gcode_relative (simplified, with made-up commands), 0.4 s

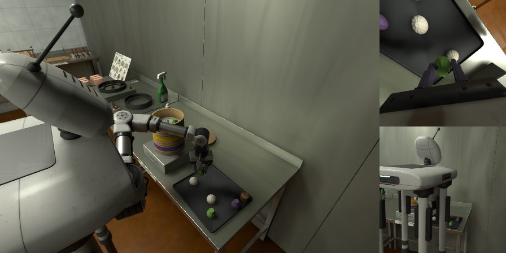R 628 105 120, 0 1 -100, -87 50 0, 40. Base. Camera 189 -452 872, 46 69 -56, 83 -56 -1

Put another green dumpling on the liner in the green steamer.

G91 G1 X2.9 Y54.8 Z77.8 A0.0 B0.0 C0.0 S40.1
